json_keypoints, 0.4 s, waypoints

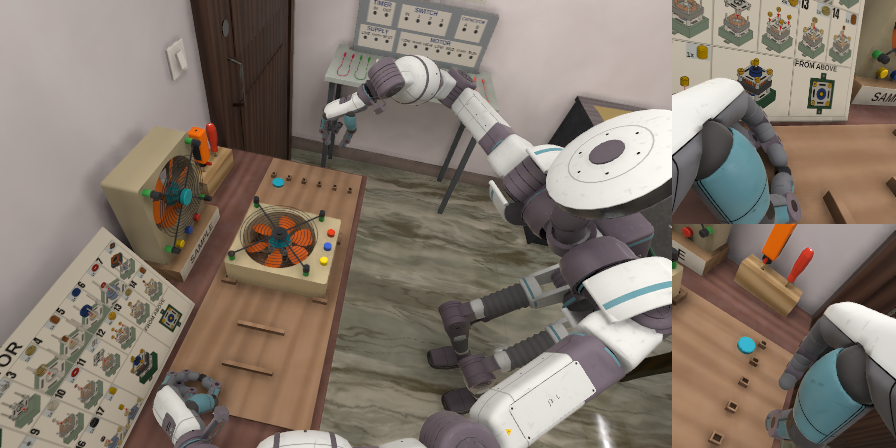R 620 -490 1016, -1 -1 -100, 94 -35 0, 13, tips 22 34 153, 23 82 154, 9 54 93. L 1016 135 837, -31 -69 -66, -91 41 -1, 2, tips 25 -41 133, 28 -70 135, 9 -55 83. Base. Camera 860 443 1697, -20 -64 -74, -98 17 11
{"right": {"points": [620.6, -489.3, 1136.4, 604.5, -484.3, 1016.5, 635.4, -496.0, 1016.4], "thumb": [21.6, 34.4, 153.1], "index": [23.0, 81.7, 154.5], "middle": [8.7, 54.1, 92.7]}, "left": {"points": [1053.0, 217.3, 916.1, 1006.2, 139.6, 836.8, 1025.8, 130.6, 837.0], "thumb": [24.7, -40.6, 133.4], "index": [27.6, -70.3, 135.4], "middle": [8.8, -54.8, 83.4]}, "base": [0.0, 0.0, 0.000]}

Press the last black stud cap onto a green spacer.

{"right": {"points": [620.7, -489.2, 1136.5, 604.3, -484.2, 1016.5, 635.7, -496.0, 1016.4], "thumb": [21.8, 34.4, 153.2], "index": [22.8, 81.5, 154.4], "middle": [8.7, 54.1, 93.3]}, "left": {"points": [1053.0, 217.3, 916.0, 1005.6, 139.8, 836.8, 1026.5, 130.3, 836.9], "thumb": [24.7, -39.6, 133.4], "index": [27.5, -71.3, 135.5], "middle": [8.8, -54.8, 82.6]}}
